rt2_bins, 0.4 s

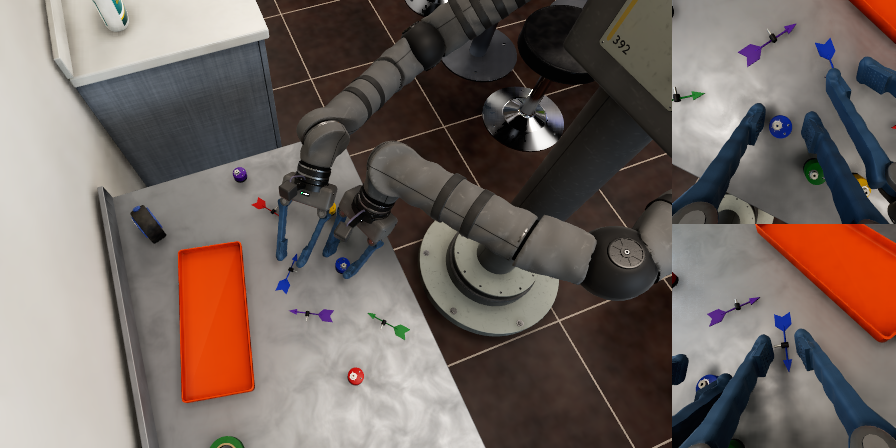R 747 -60 40, 53 49 -69, 68 -73 0, 26. L 665 -6 49, 41 11 -90, 26 -97 0, 44. Camera 828 273 884, -21 -38 -90, -89 45 1

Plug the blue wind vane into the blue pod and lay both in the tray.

0 128 128 128 128 128 128 201 128 129 109 128 128 128 165
